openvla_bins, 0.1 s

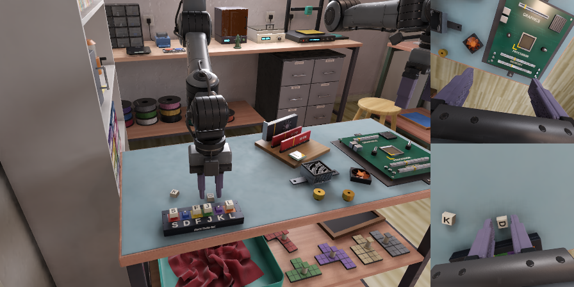R -12 117 695, 0 87 50, 99 -5 9, 30. L 498 -110 705, 0 87 50, 90 -21 38, 94. Base. Camera 472, 0 -87 -50

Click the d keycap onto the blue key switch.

128 129 128 128 128 128 81 128 128 128 128 128 128 255 128 128 128
